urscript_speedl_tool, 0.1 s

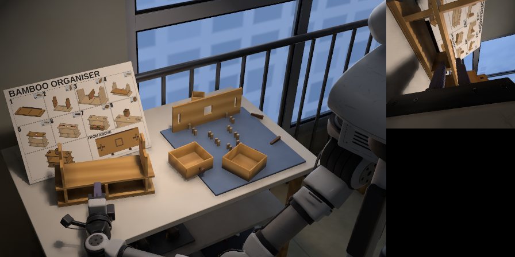R -241 1011 1104, -16 0 99, 0 -100 0, 23. Base. Camera 1081, 2 58 82, 100 -3 0

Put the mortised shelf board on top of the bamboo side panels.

speedl(in_tool([-0.001, 0.014, -0.001, 0.09, 0.00, 0.05]), a=5)
rq_move(196)
set_base([0.000, 0.000, 0.00])
